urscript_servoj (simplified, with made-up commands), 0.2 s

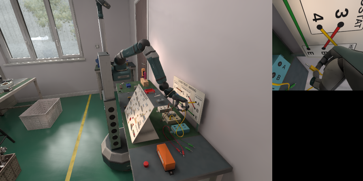R joints 62 60 93 -32 -48, 374 -619 960, -17 -64 -75, 90 -41 15, 0, tips 18 34 106, 19 54 109, 7 45 63. Torso joints 782. Base. Camera -170 -1275 1491, 26 88 -40, 95 -30 -4
servoj([1.0791, 1.0399, 1.6157, -0.5517, -0.8451])
rq_move(255)
set_thumb([0.018, 0.034, 0.106])
set_index([0.019, 0.054, 0.109])
set_middle([0.007, 0.045, 0.063])
set_torso([0.782])
set_base([0.000, 0.000, 0.0000])

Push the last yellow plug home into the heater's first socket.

servoj([1.0849, 1.1442, 1.5057, -0.5829, -0.9959])
set_thumb([0.018, 0.044, 0.101])
set_index([0.022, 0.042, 0.101])
set_middle([0.006, 0.045, 0.062])
